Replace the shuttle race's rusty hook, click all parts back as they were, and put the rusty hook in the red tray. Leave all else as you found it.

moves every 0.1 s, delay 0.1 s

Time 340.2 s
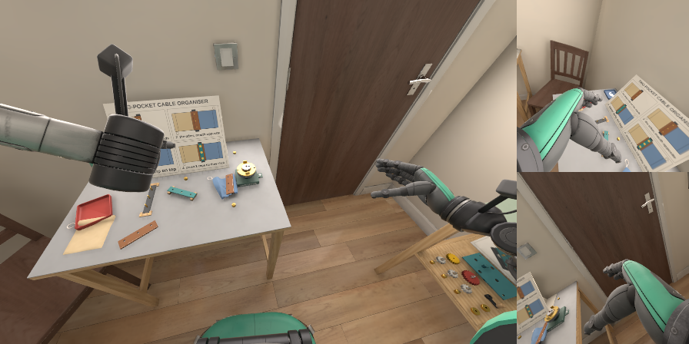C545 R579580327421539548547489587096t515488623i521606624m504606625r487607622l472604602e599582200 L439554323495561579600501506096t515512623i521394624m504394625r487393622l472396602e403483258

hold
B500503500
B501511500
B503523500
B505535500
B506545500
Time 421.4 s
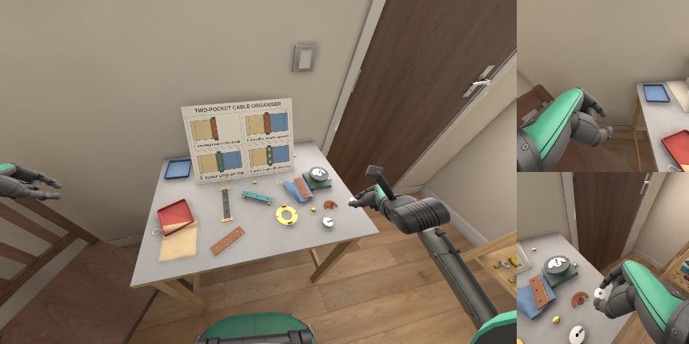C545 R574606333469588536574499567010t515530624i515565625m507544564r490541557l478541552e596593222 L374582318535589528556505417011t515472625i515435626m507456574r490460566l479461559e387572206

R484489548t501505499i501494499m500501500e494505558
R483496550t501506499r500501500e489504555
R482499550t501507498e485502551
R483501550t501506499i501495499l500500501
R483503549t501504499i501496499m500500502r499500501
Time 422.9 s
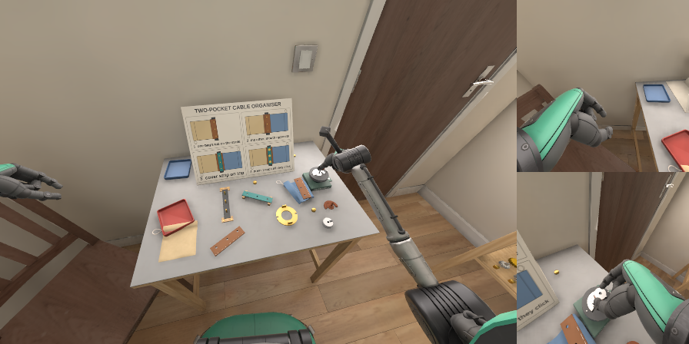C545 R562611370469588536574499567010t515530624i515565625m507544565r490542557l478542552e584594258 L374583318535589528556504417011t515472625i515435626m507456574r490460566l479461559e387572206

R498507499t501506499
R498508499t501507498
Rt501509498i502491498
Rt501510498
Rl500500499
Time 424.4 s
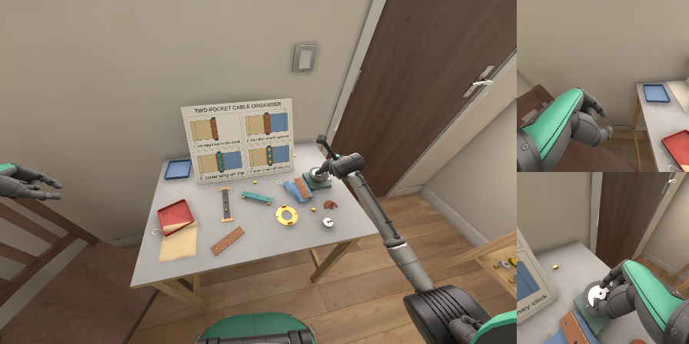C545 R561617370469588535574499567010t515530624i515565625m506543568r490541560l479540555e583595257 L374583318535589528556504417011t515472625i515435626m507456574r490460566l479461559e387572206

Rt501510497m500500497
Rt501507498i501492498m500500497r500501497l500501498
Rt501505499i501495499r500500499
Rt500502500i500498500m500501501l501500500
Rt500499500i500501500m500500502r500500502l500499501
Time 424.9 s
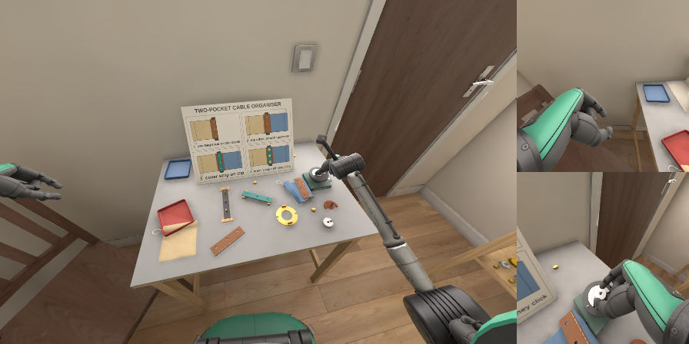C545 R561617370469588536574499567011t515529624i515565625m506544564r490542557l478541552e583595257 L374583318535589528556504417011t515472625i515435626m507456574r490460566l479461559e387572206

Ri500501500
Rt500498500i500502500r500500501l500500501
Rt500498500i500502500
Rt500494500i500505500m500500502r500499501l500500501
Rt500494500r500498503l501499503
Rm500500502r500499505
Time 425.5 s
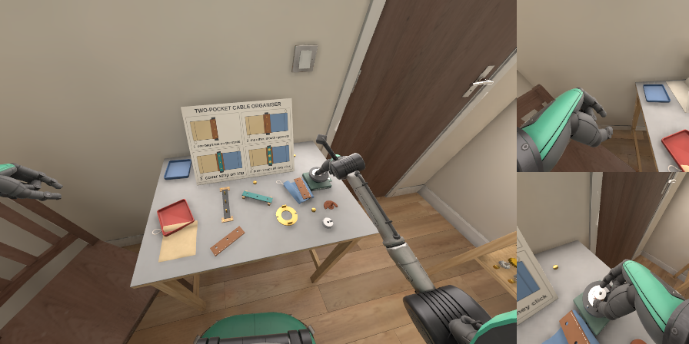C545 R561617370469588536574499567017t515525624i515570625m506544567r490541560l478541554e583595257 L374583318535589528556504417011t515472625i515435626m507456574r490460566l479461559e387572206

Rm500500506l501499503
R500498500r500500503l500499503
R500489500m500500505r500500502
R500481500r500500502l500500502
R500484499e505496505
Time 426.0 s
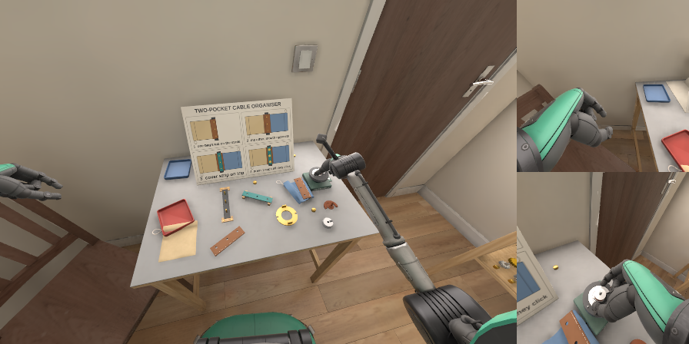C545 R561614370469588536574499567021t515522624i515572626m507544573r490540565l478539559e583595258 L374583318535589528556504417011t515472625i515435626m507456574r490460566l479461559e387572206

R500493499
hold
hold
Rt500499500i500502500m500500501
Rt500492502i501510502m499501512
R500500500t500480501i503521501m498510532
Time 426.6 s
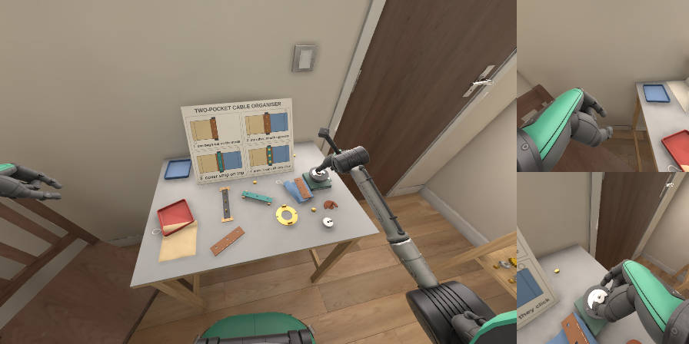C545 R561611370469588536574499567023t515521624i515573626m506544575r490541566l478539559e584594258 L374583318535589528556504417011t515472625i515435626m507456574r490460566l479461559e387572206

Rt500472500i506524500m498538547
Rt501474497i506521497m500559537
Ri506514497m502547518
Rm502528502
Rm501511499
